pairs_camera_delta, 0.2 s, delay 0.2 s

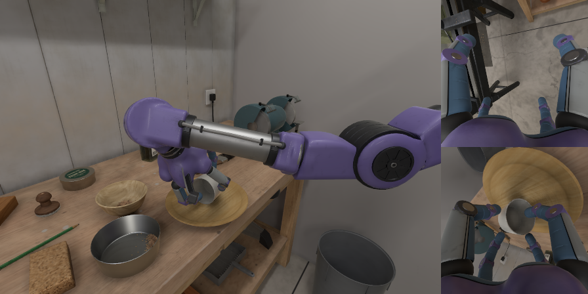R -44 95 613, 31 52 80, -86 -20 47, 85, tips 0 -52 179, 43 0 179, 0 53 179, -48 0 179. L 55 161 -205, -44 86 27, 2 -29 96, 195, tips 0 110 179, 110 0 179, 0 -110 179, -110 0 179. Camera 402, 1 -92 -38

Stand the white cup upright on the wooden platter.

R: position x=+1 y=-1 z=+0 rotation rx=+0.6 ry=-0.2 rz=-0.1 grip=-5 thumb thumb_x=+0 thumb_y=+7 thumb_z=+0 index index_x=-4 index_y=+0 index_z=+0 middle middle_x=+0 middle_y=-5 middle_z=+1 ring ring_x=+0 ring_y=+0 ring_z=+0 | L: position x=+0 y=+0 z=+0 rotation rx=+0.1 ry=+0.0 rz=+0.0
